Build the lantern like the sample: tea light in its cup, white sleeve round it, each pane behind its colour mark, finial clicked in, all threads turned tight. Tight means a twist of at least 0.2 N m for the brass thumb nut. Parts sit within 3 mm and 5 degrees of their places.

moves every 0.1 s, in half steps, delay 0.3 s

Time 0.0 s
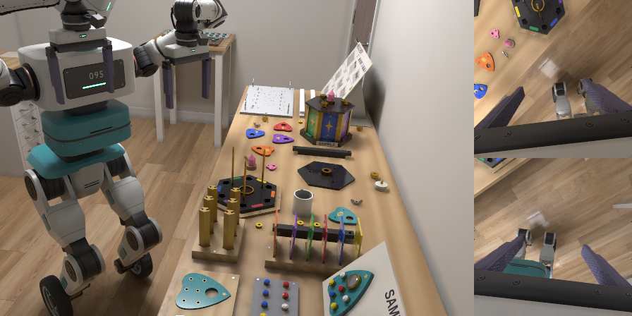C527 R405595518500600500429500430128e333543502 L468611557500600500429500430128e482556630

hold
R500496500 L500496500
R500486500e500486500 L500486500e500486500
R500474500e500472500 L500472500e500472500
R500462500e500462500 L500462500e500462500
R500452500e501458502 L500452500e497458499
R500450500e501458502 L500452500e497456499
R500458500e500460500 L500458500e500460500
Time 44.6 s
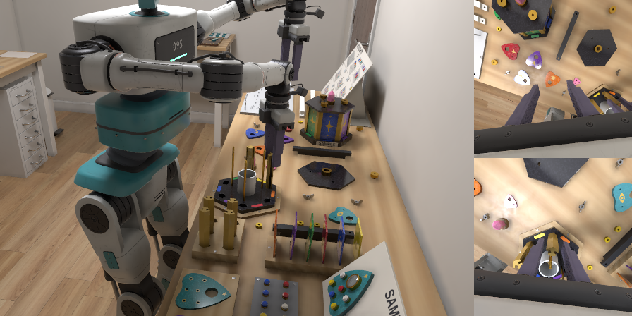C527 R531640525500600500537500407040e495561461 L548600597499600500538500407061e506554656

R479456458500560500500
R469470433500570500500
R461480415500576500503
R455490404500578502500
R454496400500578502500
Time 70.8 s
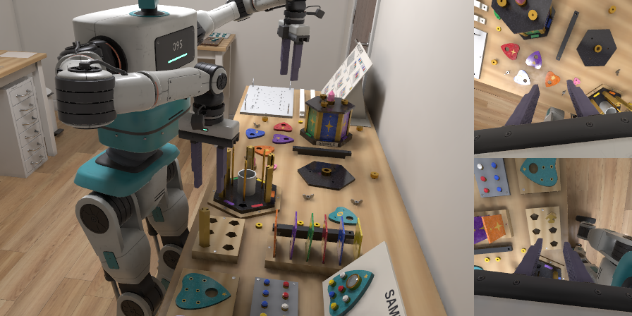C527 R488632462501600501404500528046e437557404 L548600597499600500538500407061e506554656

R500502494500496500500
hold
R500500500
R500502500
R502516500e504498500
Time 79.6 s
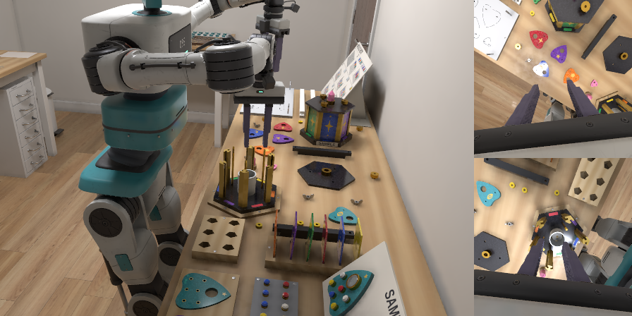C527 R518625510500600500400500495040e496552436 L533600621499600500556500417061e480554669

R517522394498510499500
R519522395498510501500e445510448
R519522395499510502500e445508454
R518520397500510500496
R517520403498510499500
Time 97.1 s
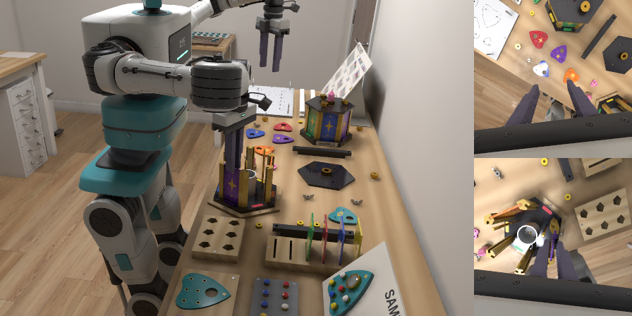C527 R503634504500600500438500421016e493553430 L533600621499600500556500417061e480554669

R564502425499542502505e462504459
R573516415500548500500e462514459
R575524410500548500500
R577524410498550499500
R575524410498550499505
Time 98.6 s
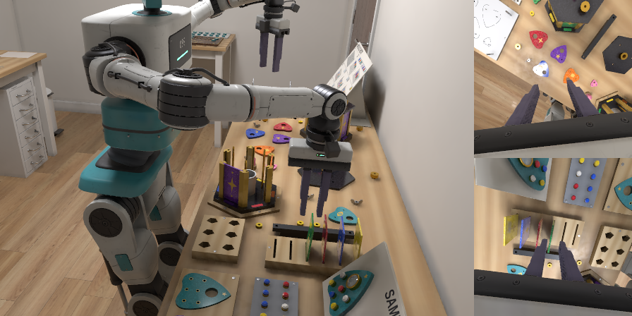C527 R549637450500600500401500513026e482559418 L533600621500600500556500417061e480554669

hold
hold
R498514499501500498491
R497530497501500498490e499508498
R497546497e502510501
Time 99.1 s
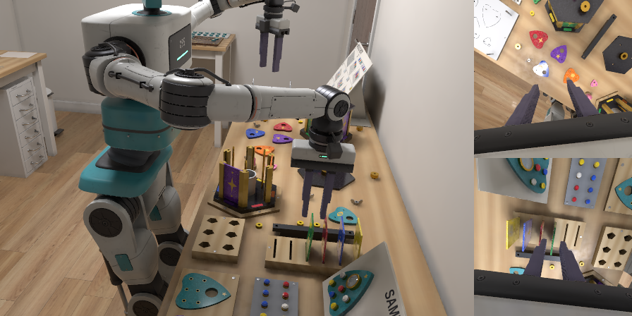C527 R549637450500600500401500514029e482559419 L533600621499600500556500417061e480554669

R498550499500500500488
R498542501
R498528501
R498514501
hold
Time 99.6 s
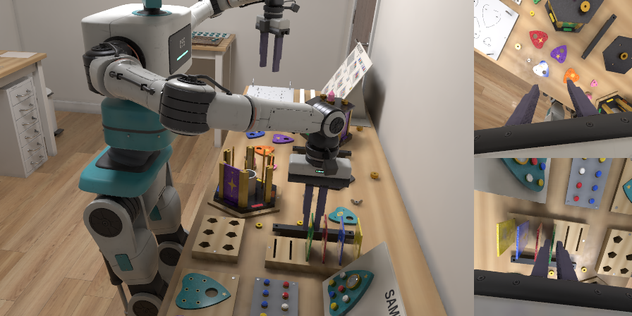C527 R548648450500600500401500514014e482563419 L533600621499600500556500417061e480554669

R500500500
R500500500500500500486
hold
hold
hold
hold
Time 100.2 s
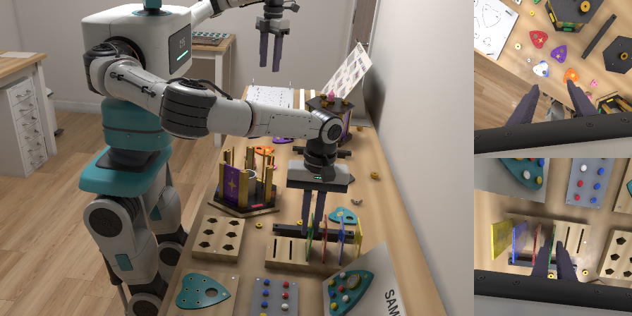C527 R548650450500600500401500514004e482563419 L533600621499600500556500417061e480554669

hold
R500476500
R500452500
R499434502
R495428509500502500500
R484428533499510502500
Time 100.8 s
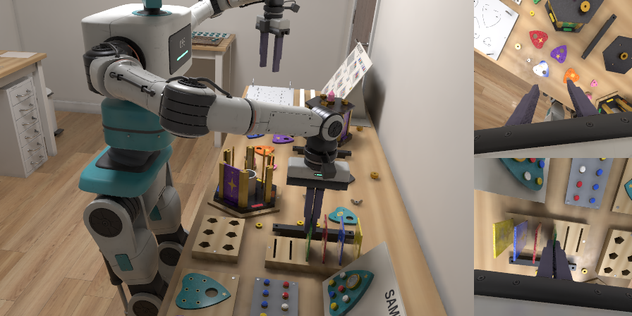C527 R548644450500600500401500514003e482561418 L533600621499600500556500417061e480554669

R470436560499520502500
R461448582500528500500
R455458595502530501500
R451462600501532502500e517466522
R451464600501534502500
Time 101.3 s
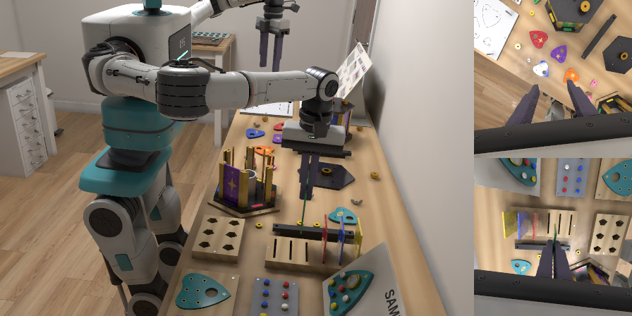C527 R542627462501600499404501527003e481554418 L533600621499600500556500417061e480554669

R451464600500534500500
R451464600500534500500
R449464600502534501500
R451464600502534501500
R451464600502532501500
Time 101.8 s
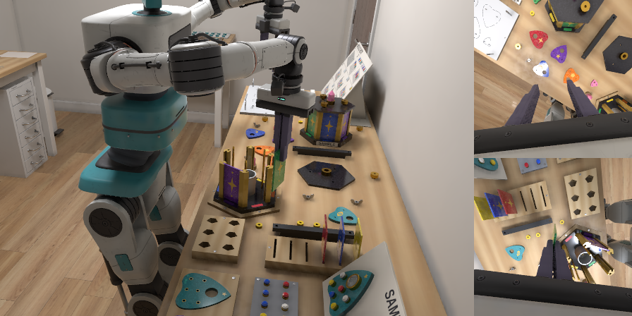C527 R529617489501600499416501555003e487545427 L533600621499600500556500417061e480554669

R451464600501532502500e529458569
R451466600502534501500e524454574
R451468600502534501500
R454482591502534501500
R463502576502534501500
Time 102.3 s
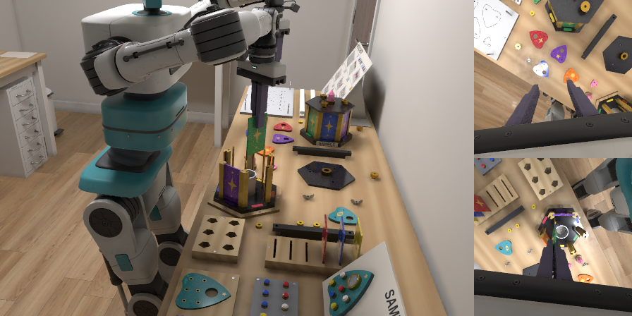C527 R516607516500600499437501578003e495534444 L533600621499600500556500417061e480554669

R477528549502528501500
R489548524500522500500
R496552507502512501500
R499544502
R501524498
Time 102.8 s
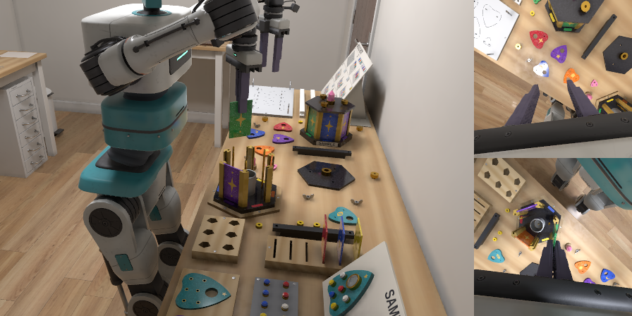C527 R507610533500600499461501592003e500531460 L533600621499600500556500417061e480554669

hold
hold
hold
R502500501
R502502499
R502504499
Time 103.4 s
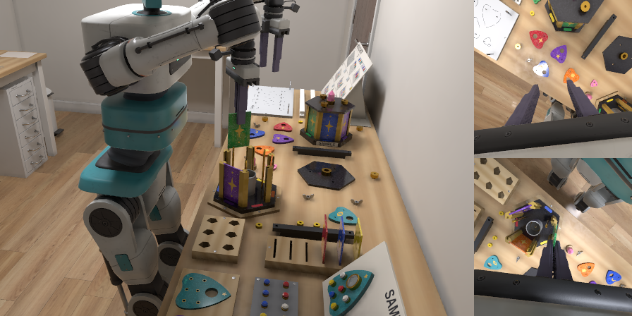C527 R507616533500600500462500593003e501533460 L533600621499600500556500417061e480554669

R502508501
R500510500
R500510500
R500508500
hold
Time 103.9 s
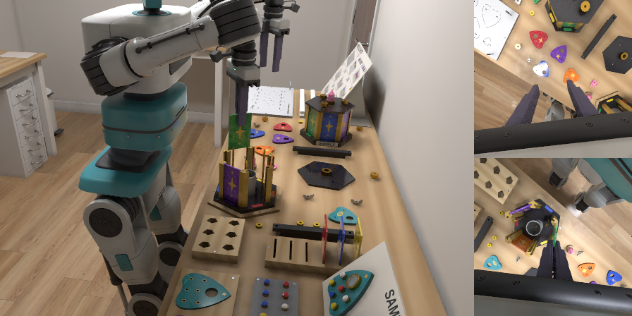C527 R507618533500600500462500593003e501534460 L533600621499600500556500417061e480554669

hold
hold
R500518500
R500536500
R500550500
R500558500
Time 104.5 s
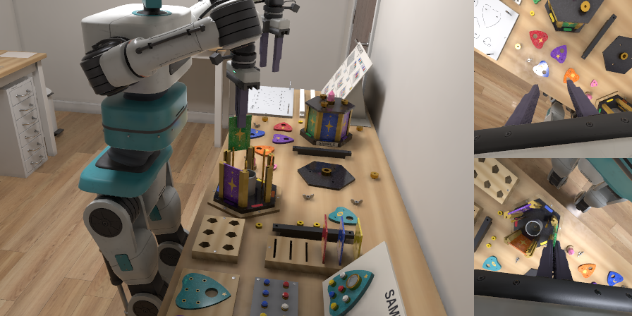C527 R508619533500600500462500593003e502535460 L533600621499600500556500417061e480554669

R500562500
R500560500e510522516
R500556500
R500550500
R500538500
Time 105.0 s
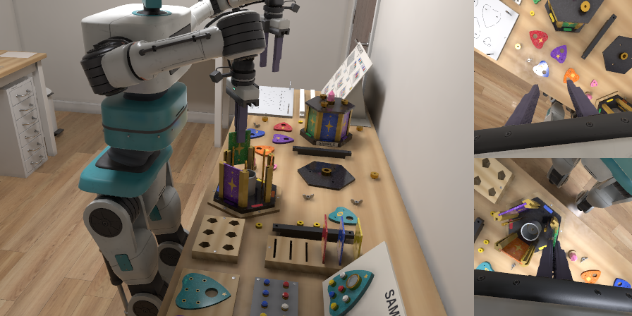C527 R507634533500600500462500592003e505542463 L533600621499600500556500417061e480554669

R500524500
hold
R500502500
hold
hold
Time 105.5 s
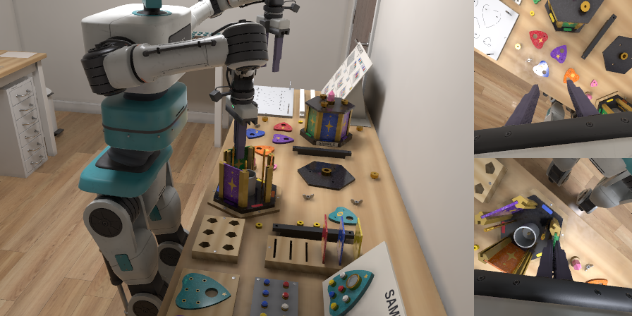C527 R507645533500600500462500593003e507547464 L533600621499600500556500417061e480554669

R500500500500500500513
hold
hold
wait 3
R500488500
R500464500
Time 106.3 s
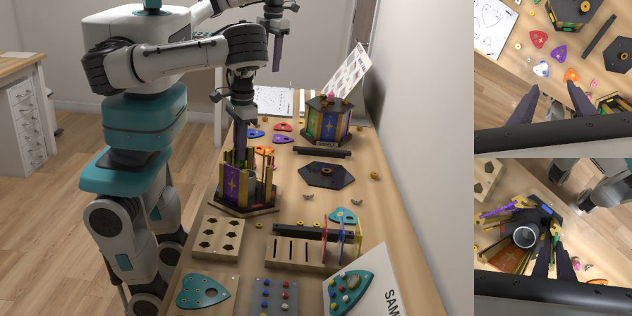C527 R507645533500600500462500593016e507547464 L533600621499600500556500417061e480554669

R500446500
R500438500
R505446491498496499500
R514464475498492499500
R529482450499484502503
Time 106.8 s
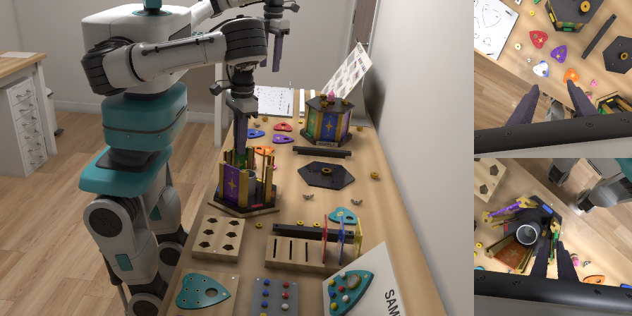C527 R507636533500600501462499593016e505541462 L533600621499600500556500417061e480554669

R546496424499474502500
R555504406500466500504
R559510401500464500500
R559512399500464500505
R558512398498464499500
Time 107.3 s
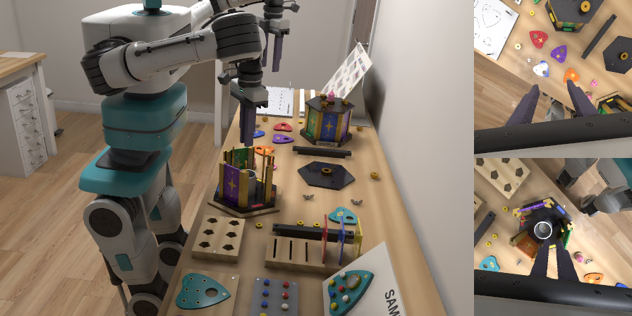C527 R515630520500600500448500585016e500542447 L533600621499600500556500417061e480554669

R560510397498462499500e467516444
R560510397498462499500e468514453
R559510399500462500504e472516460
R559512399498462499500
R559510399499464498500
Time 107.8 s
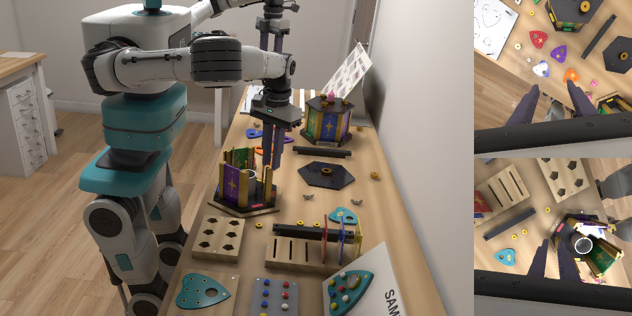C527 R531632493500600500422500563021e491548430 L533600621500600500556500417061e480554669

R559510399499464498500
R559510401498464499503
R555510406498464499500
R546508422501470498500
R533506445501480498500
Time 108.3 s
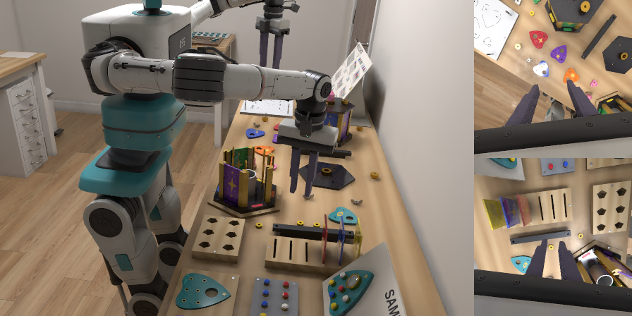C527 R547635465500600500406500533028e486553424 L533600621500600500556500417061e480554669

R520502468498488499500
R508500488
R502500499
hold
hold
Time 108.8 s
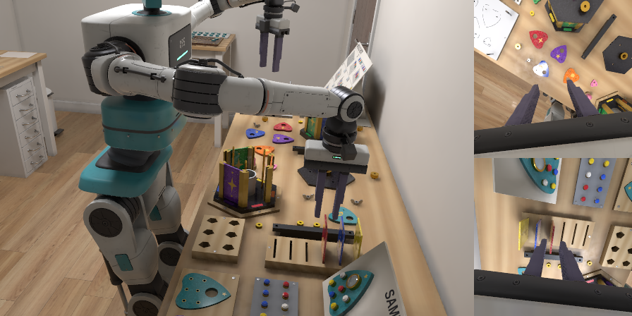C527 R557637449500600500401500514028e487556424 L533600621500600500556500417061e480554669

R502514499500500500492
R503532497500500500491
R502546499
R502550501
R502542499501500498489
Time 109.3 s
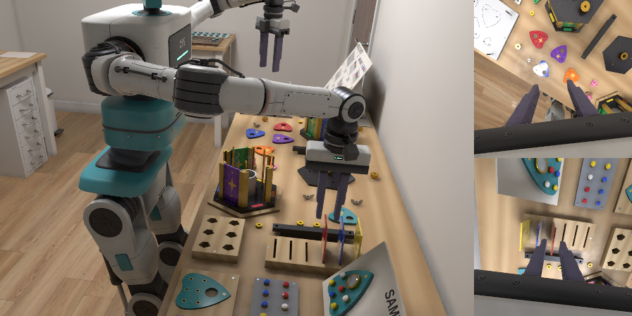C527 R557639449500600500401500514028e488558424 L533600621499600500556500417061e480554669

R502528499
R502512499
R500504500
hold
R500500500500500500486
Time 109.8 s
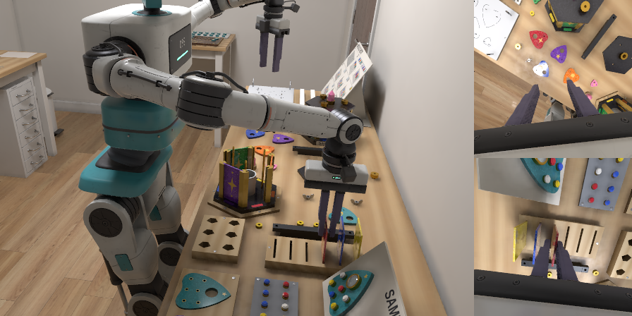C527 R557649449500600500401500514014e489562425 L533600621499600500556500417061e480554669

hold
hold
hold
R500476500e498482499
R500452500
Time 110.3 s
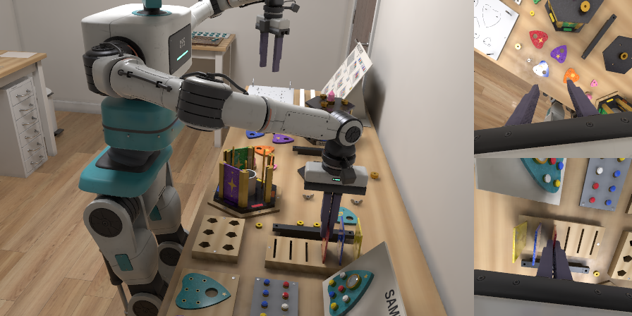C527 R558650449500600500401500514003e489562425 L533600621499600500556500417061e480554669

R496444505500502500500
R489450516500508500500
R474452538499522502500
R456450564499536502500
R442450581500546500500
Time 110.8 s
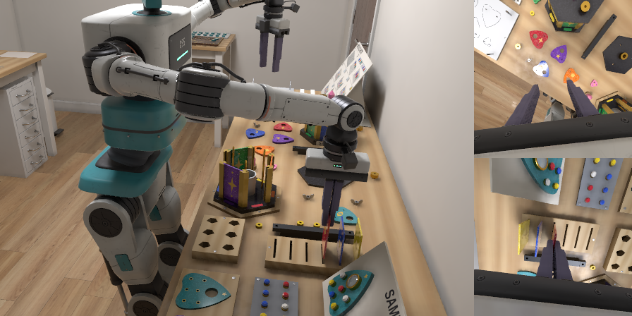C527 R557639450501600500401501516003e487557424 L533600621499600500556500417061e480554669

R434452589500550500500
R433452593501552502500e497458510
R434452595501552502500
R434454595501554502500
R432454595502554501500
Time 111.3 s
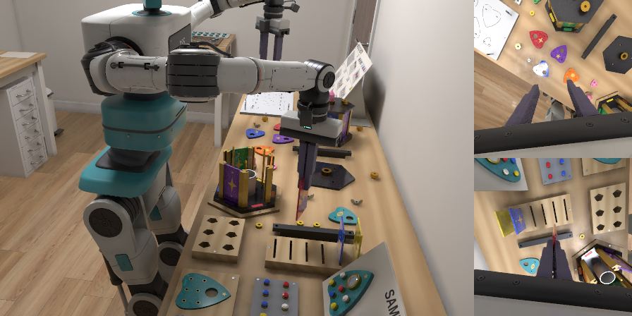C527 R541626471501600499416501555003e484547423 L533600621499600500556500417061e480554669

R435456591502552501500
R439462584501548502500
R453476567501538502500
R468494545502526501500e508476528
R485514523502514501500e506492514
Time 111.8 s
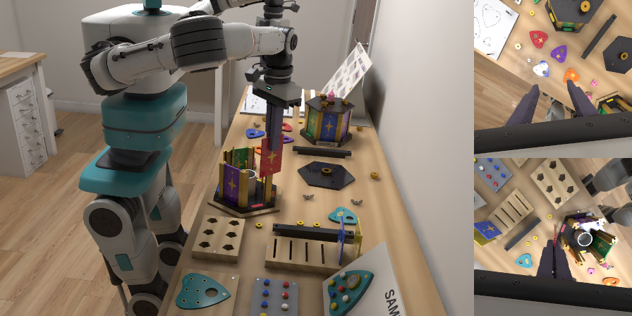C527 R524614496500600499451501587003e487536431 L533600621499600500556500417061e480554669

R496524507
R499518502
hold
R500502500
hold
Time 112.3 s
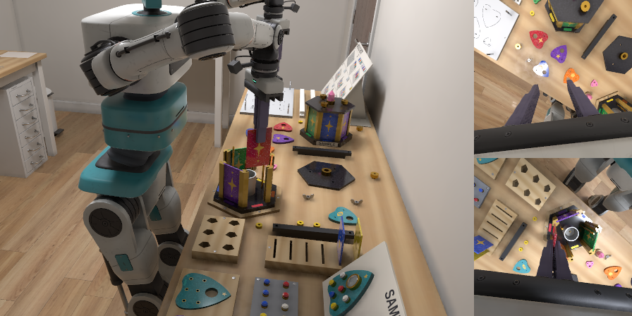C527 R519616502500600500463500593003e489534435 L533600621499600500556500417061e480554669

hold
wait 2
R502504501
R502508501
R502510501
R500508500
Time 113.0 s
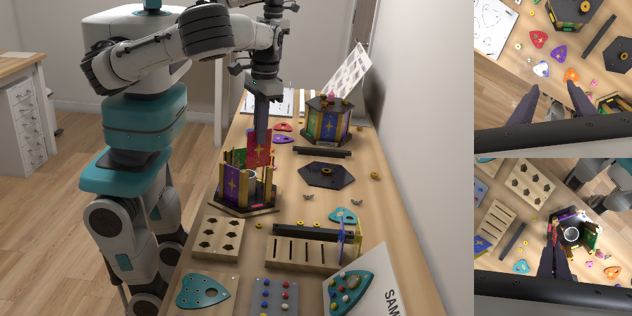C527 R519617502500600500462500593003e489535435 L533600621499600500556500417061e480554669

R500510500
R500508500
hold
hold
R500518500
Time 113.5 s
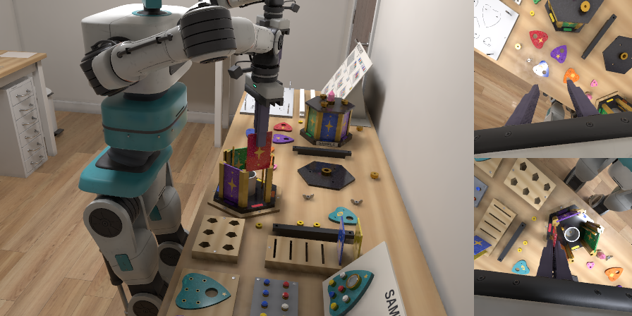C527 R520619502500600500462500593003e490536435 L533600621499600500556500417061e480554669

R500538500
R500552500
R501558498
R500562500
R500560500
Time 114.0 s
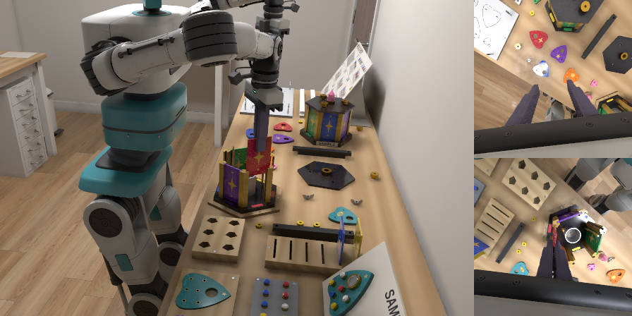C527 R520625502500600500462500593003e492539435 L533600621499600500556500417061e480554669

R500556500
R500552500
R500538500e510514509
R500522500
R500510500
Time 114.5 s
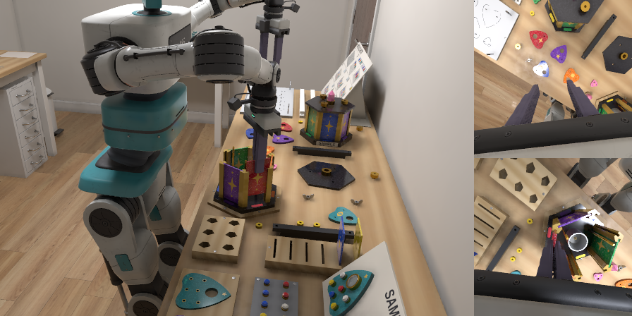C527 R520641502499600500462500593003e495547436 L533600621499600500556500417061e480554669

hold
hold
hold
R500498500500500500513
hold
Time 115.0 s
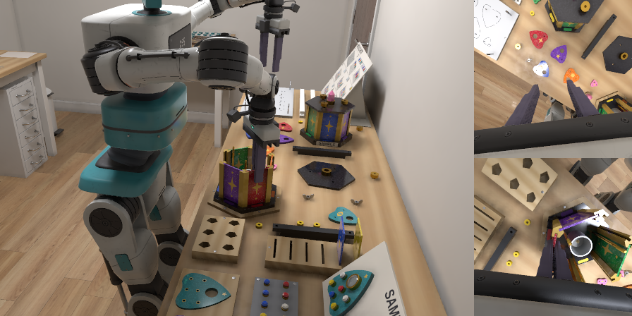C527 R520645502500600500462500593003e496548437 L533600621499600500556500417061e480554669

hold
hold
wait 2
R500496500
R500478500
R500456500
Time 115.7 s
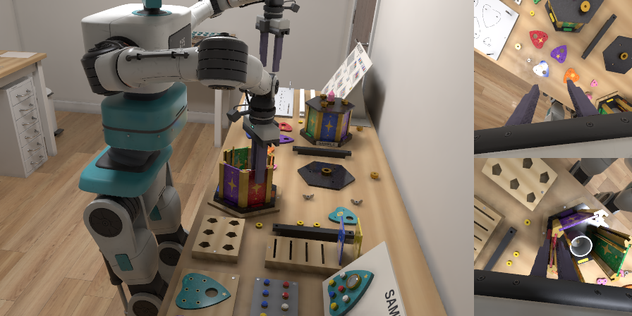C527 R520645502500600500462500593016e496548437 L533600621499600500556500417061e480554669

R502442501
R503440497
R512454487499492502500
R526474470499482502503
R546492445500470500500
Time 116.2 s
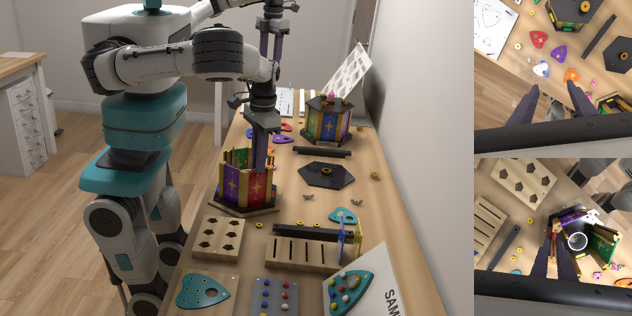C527 R520634502500600500462500593016e493543435 L533600621499600500556500417061e480554669

R562502425500460500505
R572510413498452499500
R576514412498450499507e489520480
R577514410498450499500e495520488
R577512410501450498500e498522491
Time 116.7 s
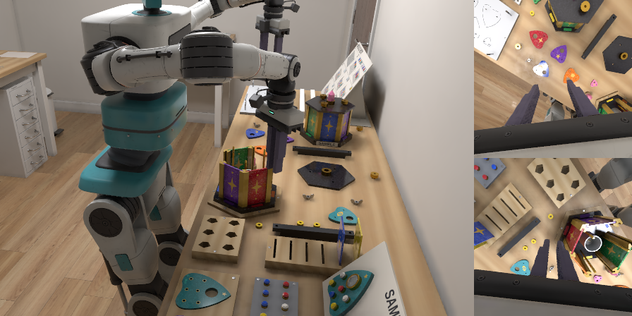C527 R533631486500600500436500577021e489546428 L533600621500600500556500417061e480554669

R577514410501448498500
R576514412499448498504
R573512415499452498500
R567512422498456499500
R551508442498466499500
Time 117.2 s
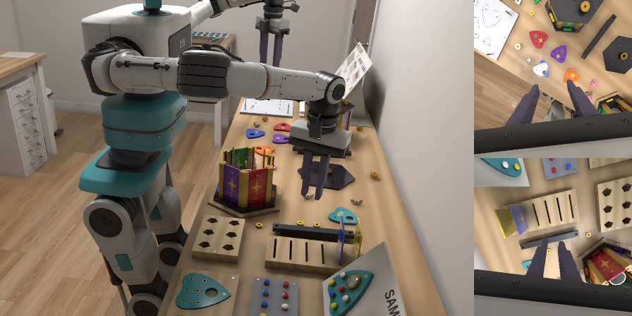C527 R554635462499600500408499540027e489552427 L533600621500600500556500417061e480554669

R534506464499476498500
R518502482
R506500493499496498500
R502500501
hold
